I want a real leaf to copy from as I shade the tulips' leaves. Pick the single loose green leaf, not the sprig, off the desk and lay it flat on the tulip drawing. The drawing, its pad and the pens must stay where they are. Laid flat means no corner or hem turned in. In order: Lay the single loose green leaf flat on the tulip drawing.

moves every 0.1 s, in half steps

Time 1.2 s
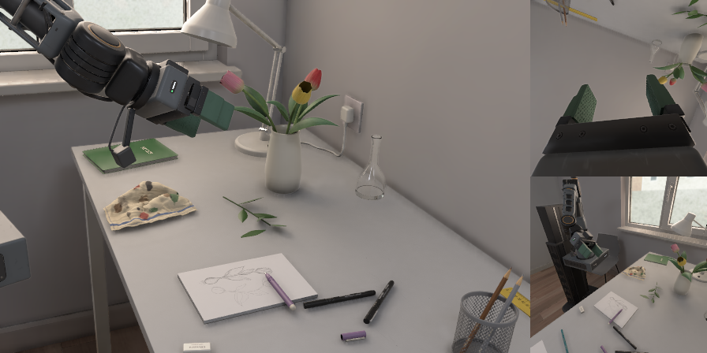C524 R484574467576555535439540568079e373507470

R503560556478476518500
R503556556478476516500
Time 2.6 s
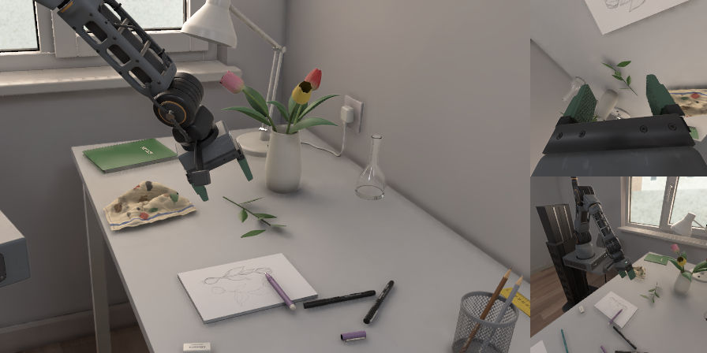C524 R488619509540588526412544484079e406517480

R507558556478470496500
R507558556481470494500
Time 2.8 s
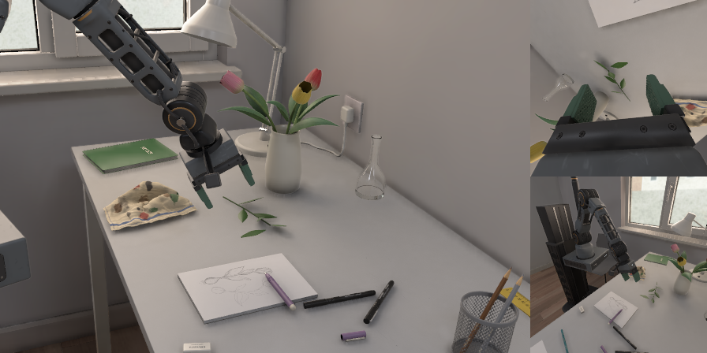C524 R489625515538590523415544470079e411521484

R509558559483470493500
R508552553485474493500
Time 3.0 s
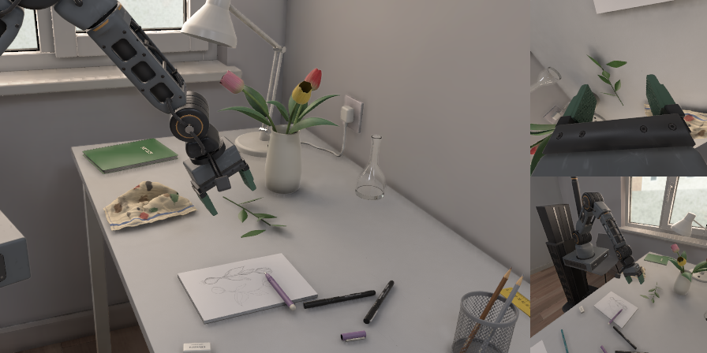C524 R490632521538590521420544458079e415525489

R505542544487478493500
R504528529493484494500
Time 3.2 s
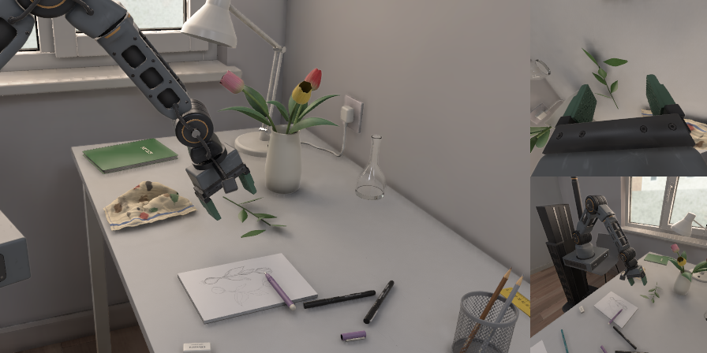C524 R491636526539590520425544450079e418528492

R503514515496492497500
R501504506498496500500
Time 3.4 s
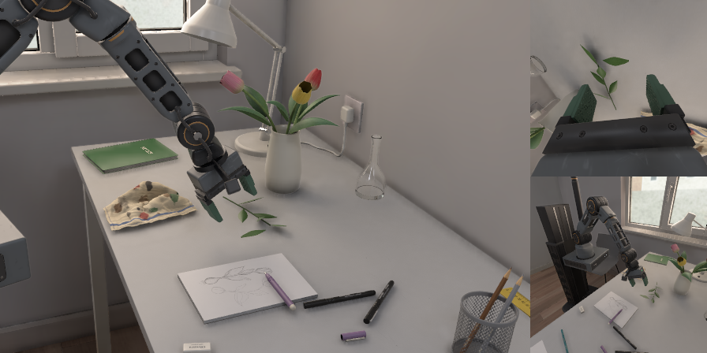C524 R491637527539590520426543448079e419530494

R500500502
hold
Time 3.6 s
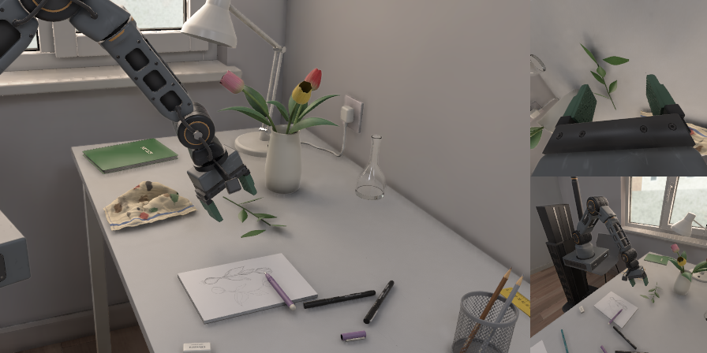C524 R491637527539590520427543448079e419530494

hold
R502500500
R517506506
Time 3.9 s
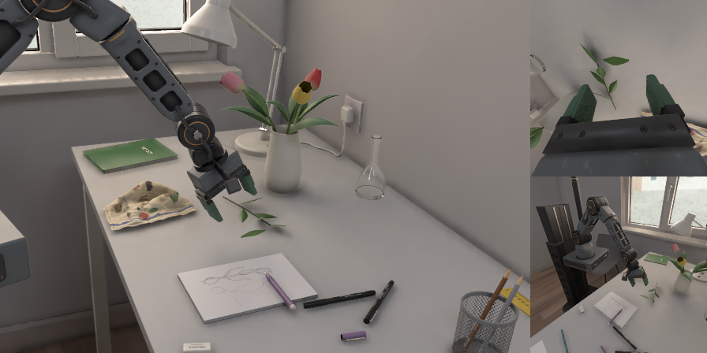C524 R491637527539590520427543448079e419530494

R535512509502500500500
R548516514504500501500
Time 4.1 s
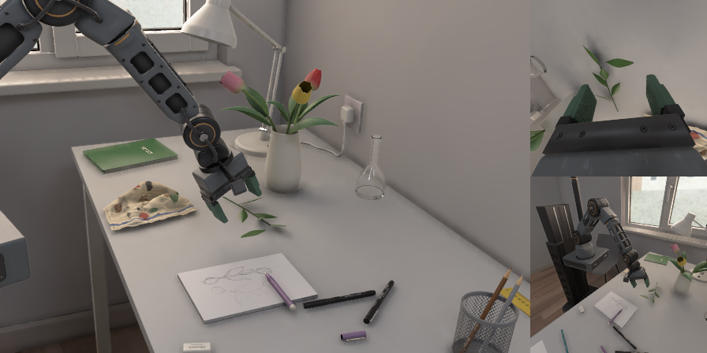C524 R495638528539590521427544448079e421532494

R552518517
R552524517504500501500
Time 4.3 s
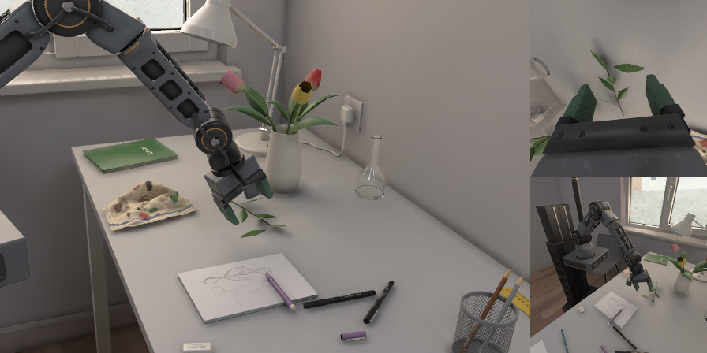C524 R501640530538590522426544449079e425537495

R548530514504498501500
R537532509506498501500
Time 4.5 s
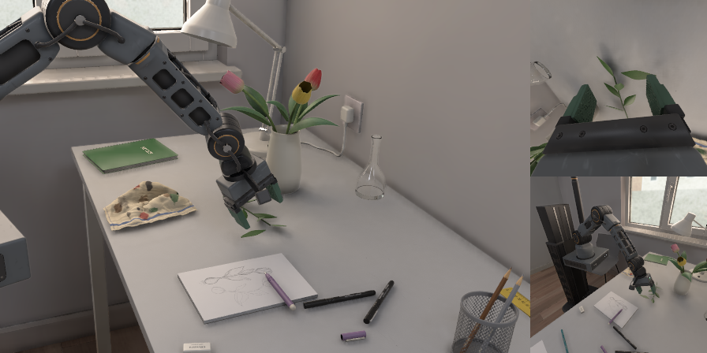C524 R506643531538590524426544449079e429542496

R521530506
R510526502
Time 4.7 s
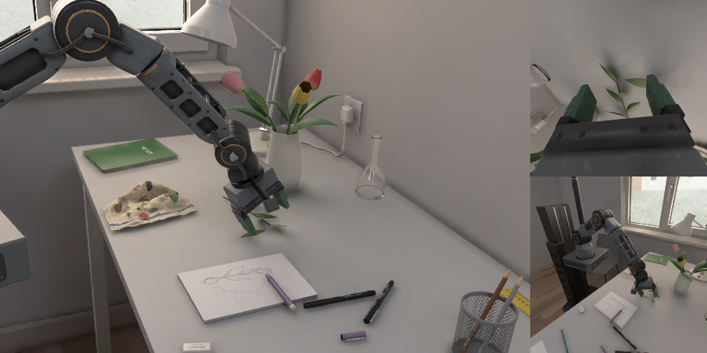C524 R508647532537589525426545449079e431546496

R504522501502500498500
R500514500
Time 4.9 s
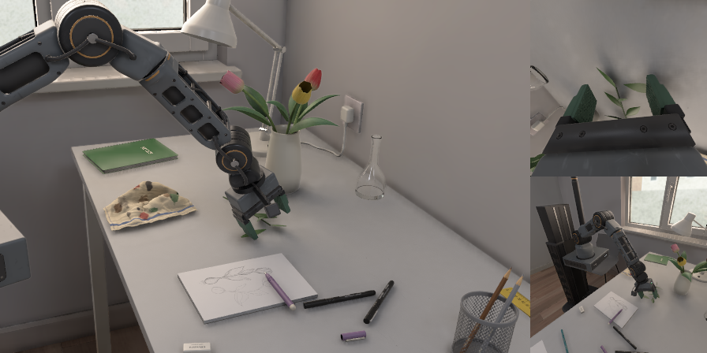C524 R509649532537589526427545450079e432547496

R498510500500500500500
hold
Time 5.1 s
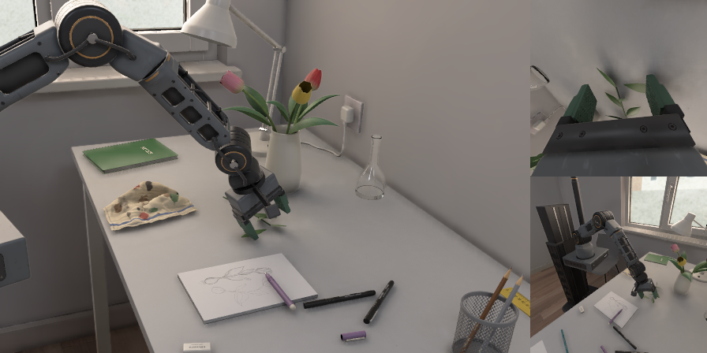C524 R509649532537589526426545450078e432547496

hold
R492508488
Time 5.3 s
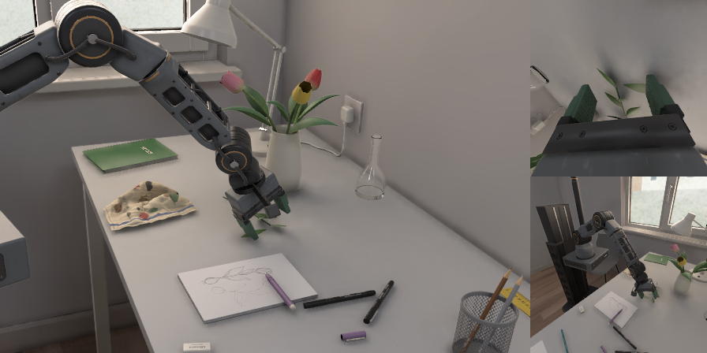C524 R509649532537589526426545450078e432547496

R483506472
R474508458497500504500
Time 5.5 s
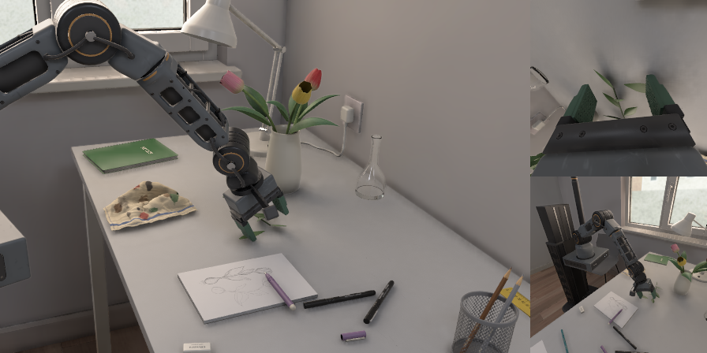C524 R508649529537589526426545450078e432546495

R471510451494500507500
R476514458489500514500
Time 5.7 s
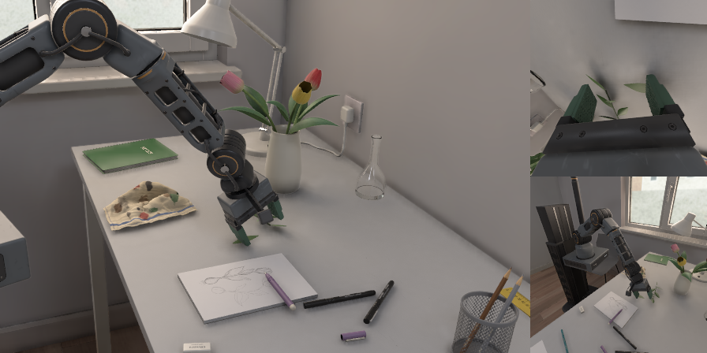C524 R505649524535591524425542449078e431544493

R482516470485500522500
R491510482483500523500
